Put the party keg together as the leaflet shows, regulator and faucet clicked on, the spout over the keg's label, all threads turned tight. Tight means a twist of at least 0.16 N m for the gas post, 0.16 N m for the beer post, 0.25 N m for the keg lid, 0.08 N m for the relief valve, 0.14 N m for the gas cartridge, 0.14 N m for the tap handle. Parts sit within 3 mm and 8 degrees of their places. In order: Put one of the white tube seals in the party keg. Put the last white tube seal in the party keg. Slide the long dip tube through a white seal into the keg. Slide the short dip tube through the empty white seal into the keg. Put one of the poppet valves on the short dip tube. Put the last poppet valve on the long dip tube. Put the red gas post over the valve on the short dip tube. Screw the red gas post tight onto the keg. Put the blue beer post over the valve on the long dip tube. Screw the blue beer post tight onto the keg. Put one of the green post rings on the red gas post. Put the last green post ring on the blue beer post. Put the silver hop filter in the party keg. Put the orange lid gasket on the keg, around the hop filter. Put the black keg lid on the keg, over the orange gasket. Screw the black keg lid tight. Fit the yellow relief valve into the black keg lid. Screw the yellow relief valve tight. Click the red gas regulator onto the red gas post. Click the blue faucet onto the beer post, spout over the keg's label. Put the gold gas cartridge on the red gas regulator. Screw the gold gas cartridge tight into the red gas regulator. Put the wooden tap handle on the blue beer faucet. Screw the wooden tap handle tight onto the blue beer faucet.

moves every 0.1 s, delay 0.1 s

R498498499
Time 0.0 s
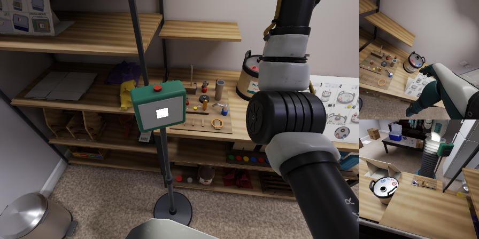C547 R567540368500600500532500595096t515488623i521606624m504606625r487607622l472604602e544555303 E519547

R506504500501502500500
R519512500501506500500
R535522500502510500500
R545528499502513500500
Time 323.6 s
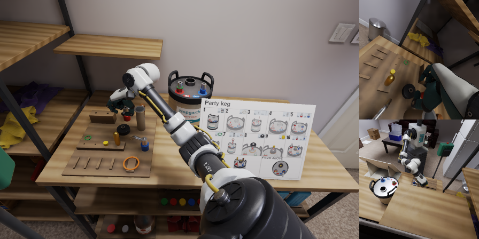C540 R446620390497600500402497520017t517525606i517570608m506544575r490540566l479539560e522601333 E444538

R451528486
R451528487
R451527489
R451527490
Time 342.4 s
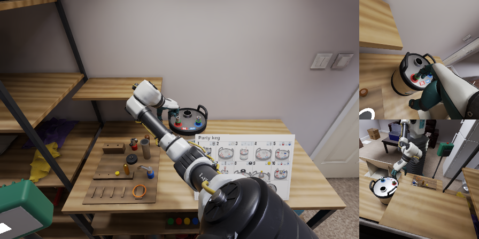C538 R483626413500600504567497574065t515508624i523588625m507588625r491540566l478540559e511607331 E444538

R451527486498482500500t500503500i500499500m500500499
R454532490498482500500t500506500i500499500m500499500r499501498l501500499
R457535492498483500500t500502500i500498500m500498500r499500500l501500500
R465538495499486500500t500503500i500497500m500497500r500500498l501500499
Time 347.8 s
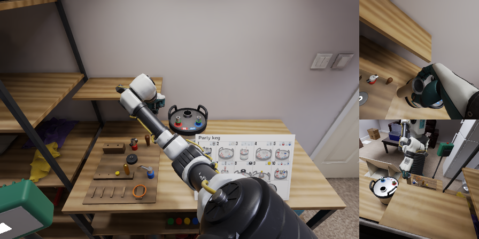C538 R471616415502600501513499599034t515522624i524572626m507570625r490542558l478541552e509606331 E444538

R539461522501486499500
R541465524501485498500
R543470527501485498500
R544477529501486499500
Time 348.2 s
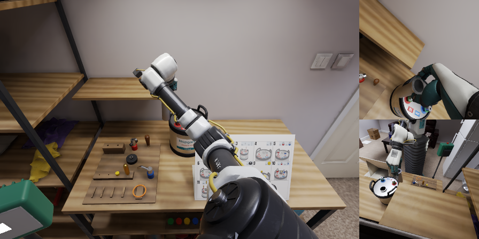C538 R486603424504600502493498600034t515522624i524572626m507571625r490542558l478541552e526595340 E444538

R545485532502487499500
R545493534502487499500
R540504531502489499500
R533514527502490499500
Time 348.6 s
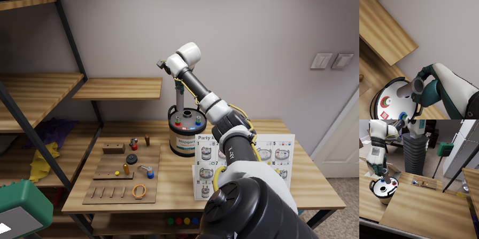C538 R503599437505600504476497597034t515522624i524572626m507571625r490542558l478541552e538583344 E444538

R521520517502493499500
R510521508
R502515501501499500500
R499507498
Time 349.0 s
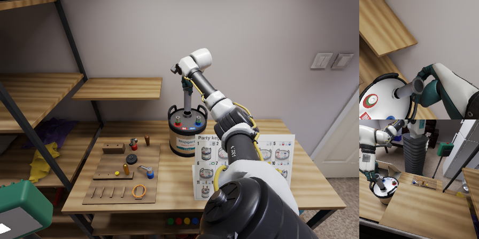C538 R510606444505600506468496595034t515522624i524572626m507571625r490542558l478541552e540581344 E444538

hold
hold
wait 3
R500498497
hold
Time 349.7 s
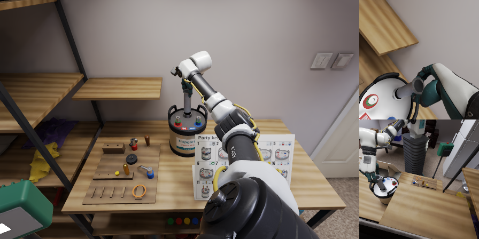C538 R510608444505600507468495595034t515522624i524572626m507571625r490542558l478541552e540582344 E444538

R500498497
hold
R500498497
hold
hold
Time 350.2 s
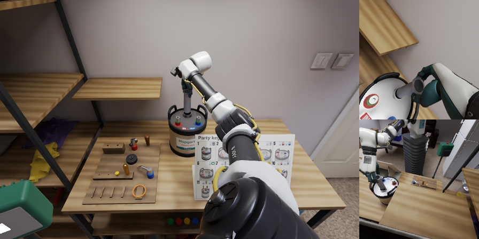C538 R510608444505600507468495595034t515522624i524572626m507571625r490542558l478541552e541582344 E444538

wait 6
R500499498
R501501498
R501502498
R502503498501500501500
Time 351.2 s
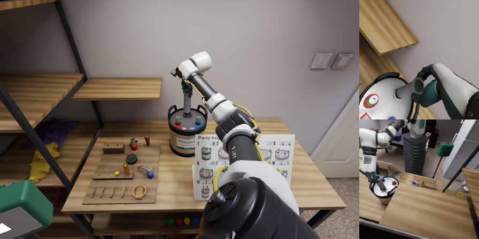C538 R510608444505600507468495595034t515522624i524572626m507571625r490542558l478541552e541582343 E444538

R502502498
hold
R500500497
R500501497
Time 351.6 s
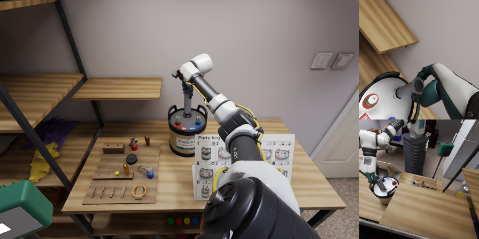C538 R511610444504600507468494595034t515522624i524572626m507571625r490542558l478541552e543582343 E444538

R500502498
R500502498
R500503498
R500503497
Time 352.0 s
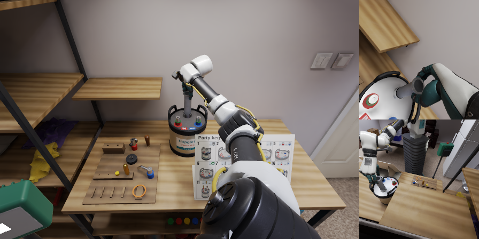C538 R511611444504600507468494595034t515522624i524572626m507571625r490542558l478541552e543582343 E444538

R500502498
hold
Rt499505499i499495499r500501499
hold
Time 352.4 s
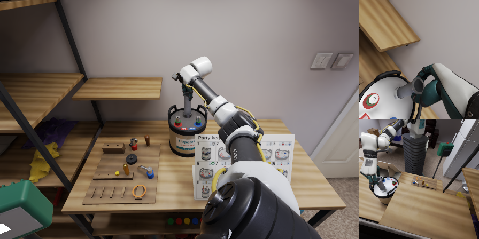C538 R511612444504600507468494595034t515522624i524572626m507571625r490542558l478541552e543583343 E444538

hold
R500508497
R500519497
R500529497t502506499i500497499
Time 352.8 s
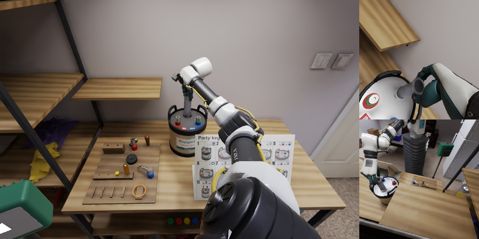C538 R511614444504600507468494594034t514522624i523572625m507570625r490542557l478542552e543583342 E444538

R500530498
R500532498
R500531498
R500528498
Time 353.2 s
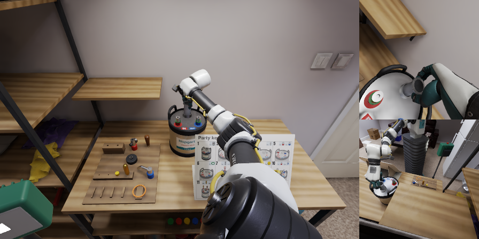C538 R511627444504600507468494595034t515523624i524572625m507570625r490542557l478542552e542588341 E444538

R500523498
R500513498
R500504497
hold
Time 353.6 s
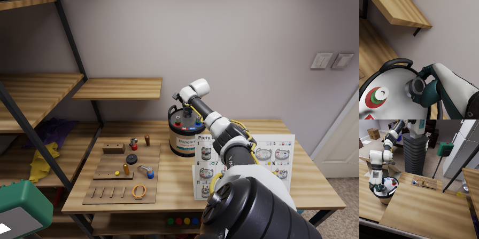C538 R511635444504600507468494595034t515523624i524572625m507570625r490542557l478542552e540591339 E444538

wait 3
Rt500504499
R500498498t500501500i500499500m500499500
Rt500499500i500501500m500501500
Rt500497500i500504500m500504500
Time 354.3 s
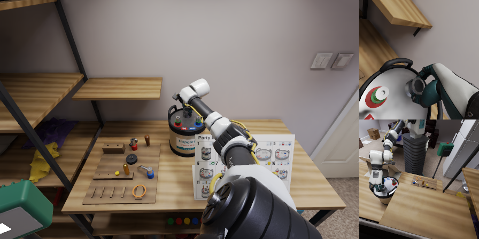C538 R511635444504600507468494595035t515522624i524572625m507570625r490542557l478542552e540592339 E444538

Rt500495500i500505500m500506500
hold
hold
Ri500501500
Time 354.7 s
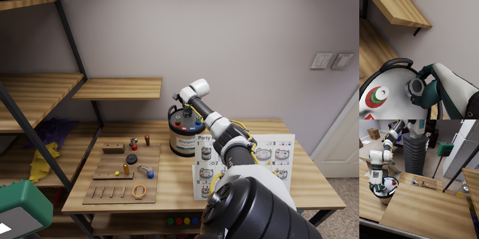C538 R511635444504600507468494595045t515517624i524577625m507576625r490542557l478542552e540592339 E444538

Rt500495500i500505500m500506500r500499502l500499501
R500499498i500504500r500500503
R500500498r500499504l501498503
Ri500501500l501498504
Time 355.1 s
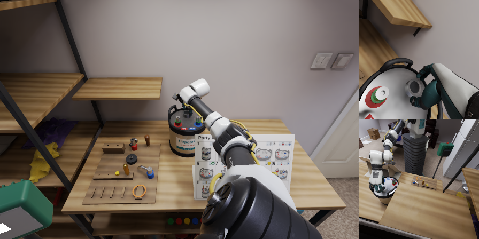C538 R511636444504600507468494595054t515512624i524581625m507582625r490542560l478540553e540592339 E444538

R500499498l501499505
Rr500500502
Rl500500503
Rr500500502
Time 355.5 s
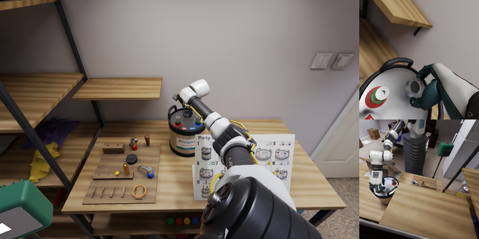C538 R511636444504600507468494595055t515512624i524582625m507582625r490541563l479539559e539592339 E444538

Rr499500502
hold
R500500498498500501500r500500502
R499502499494500503500
R498502498493508504500r500499501
R497500498496522503500r500499501
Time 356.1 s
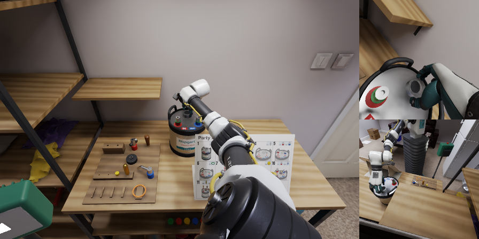C538 R510637444501600503468498595055t515512624i524582625m507582625r490541565l479539559e535591341 E444538

R499499497499535501500
R499498497500543500500
R500497498500548500500
R500498498500546500500
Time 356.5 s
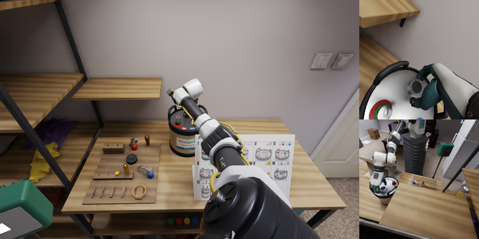C538 R510638444500600500506500600055t515512624i524582625m507582625r490540566l479539559e529594340 E444538

R499498498500531499500
hold
hold
Rt500505500i500495500m500495500
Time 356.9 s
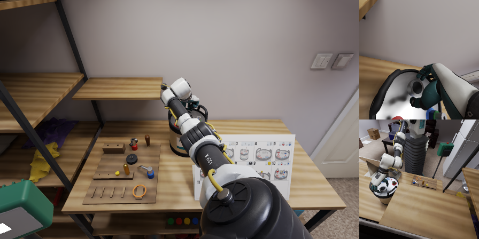C538 R510638444500600500547500588055t515512624i524582625m507582625r490540566l479539559e515591342 E444538

hold
Rt500505500i500495500m500495500
Ri500499500m500499500r500500499
Rt500503500i500499500r500500498l500500498
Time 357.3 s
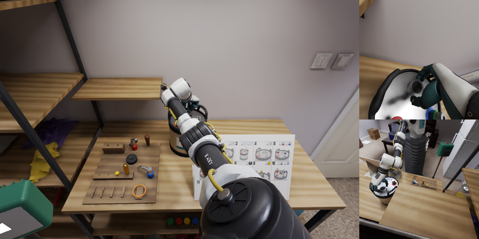C538 R510638444500600500547500588046t515516624i524577625m507577625r490540566l479539559e515591342 E444538

Rm500499500r500500497l500501498
hold
Ri500498500l501501499
Ri500499500
Rt500501500m500500499l500499500
Rt500498500i500502500m500502500r500500501l500499501
Rt500496500i500504500m500504500
Rt500495500i500505500m500505500
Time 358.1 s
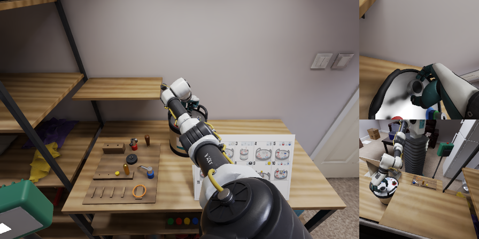C538 R510638444500600500547500588047t515516624i524578625m507578625r490540564l479539558e515591342 E444538

Rm500503500
Rr500500501l500500501
hold
Rr500500502
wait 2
Rl501500501
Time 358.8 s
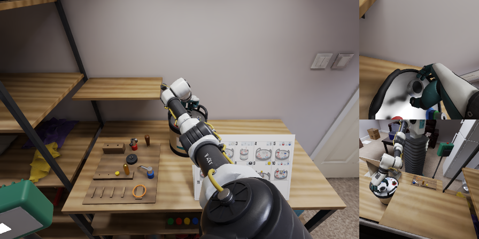C538 R510638444500600500547500588056t515511624i524582625m507582625r490540566l479539560e515591342 E444538

hold
R501497497
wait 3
R500484497500498500500t500492500i500508500m500508500
R499471495500495500500
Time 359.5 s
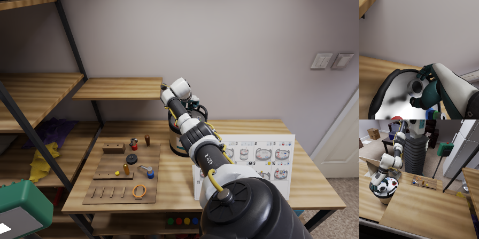C538 R510637444500600500547500588056t515511625i524582625m507582625r490540566l479539560e515592342 E444538

R495463490501489500500
R489466483500483500500
R483474475500479500500
R478483470500478500500
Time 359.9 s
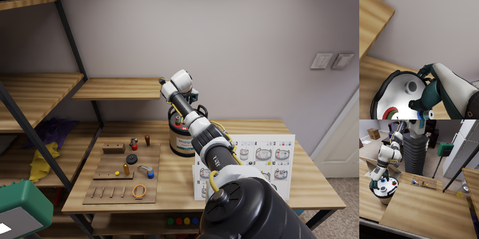C538 R507625440501600500532500595071t515504625i524590625m507590625r490540566l479539560e524593341 E444538

R474494465500478500500
R473500463499478501500
R472506462499478501500
R472510461499478501500
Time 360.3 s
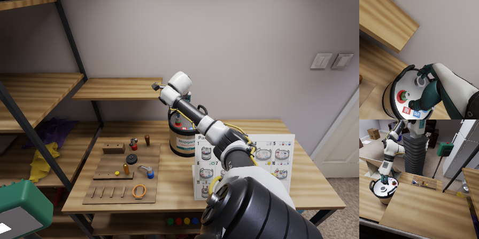C538 R498624428501600501504499600071t515503625i524590625m507590625r490540566l479539560e540595338 E444538

R471514460499478501500
R471516460499478501500
R472517460500478501500
R472519460500478501500
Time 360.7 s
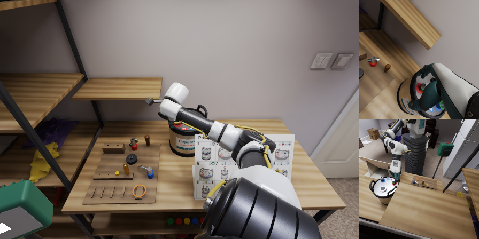C538 R487629413501600500475500597071t515503625i524590625m507590625r490540566l479539560e552593335 E444538

R473521460499479500500
R474523461499479500500
R474525461500478500500
R475526461500478501500
